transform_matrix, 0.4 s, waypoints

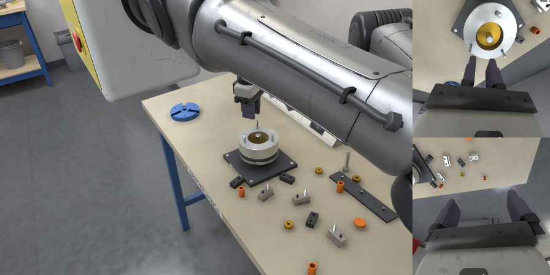R 283 -349 339, 0 0 -100, 0 -100 0, 94. L 320 59 175, 0 -1 -100, -87 -49 0, 23. Base. Camera -140 -662 698, 32 75 -58, 88 -46 -11
right matrix: 1.000 0.001 0.001 0.283 0.001 -1.000 -0.001 -0.349 0.001 0.001 -1.000 0.339; gripper: 0.094
left matrix: 0.487 -0.873 0.000 0.320 -0.873 -0.487 -0.007 0.059 0.006 0.003 -1.000 0.175; gripper: 0.023
base: 0.000 0.000 0.000

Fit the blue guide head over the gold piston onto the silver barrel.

right matrix: 1.000 0.001 0.000 0.283 0.001 -1.000 -0.001 -0.348 0.000 0.001 -1.000 0.339
left matrix: 0.507 -0.862 0.000 0.314 -0.862 -0.507 -0.003 0.201 0.002 0.002 -1.000 0.147; gripper: 0.056
